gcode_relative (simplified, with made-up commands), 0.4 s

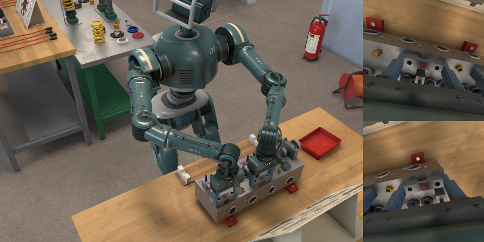R 575 -169 123, 0 0 -100, 0 -100 0, 75. L 574 -10 123, 0 0 -100, 1 -100 0, 75. Base. Camera 1218 -696 1162, -67 37 -64, 50 87 -2

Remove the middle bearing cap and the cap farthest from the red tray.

T1 G91 G1 X0.3 Y0.1 Z-0.3 A-0.1 B-0.1 C0.1 S86.1
T2 G91 G1 X0.1 Y-0.2 Z-0.4 A-0.2 B0.3 C0.0 S86.1
